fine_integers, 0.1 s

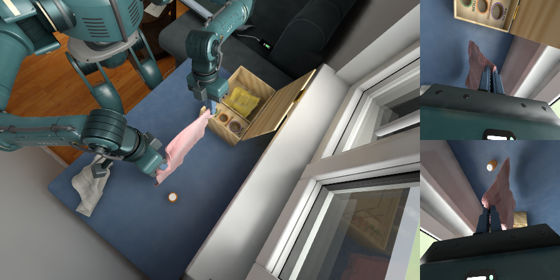R 583 -160 1045, 33 25 -91, -93 -8 -36, 4. L 534 61 1038, 37 2 -93, 91 21 37, 3. Base. Camera 693 -198 1576, -15 33 -93, 64 75 17
58260,-16003,104532,-20409,17934,-1201,431,53418,6148,103761,17754,22110,3681,294,0,0,0

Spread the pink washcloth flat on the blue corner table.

58255,-16007,104537,-20437,17907,-1211,0,53412,6148,103770,17771,22092,3691,15,-2,11,1
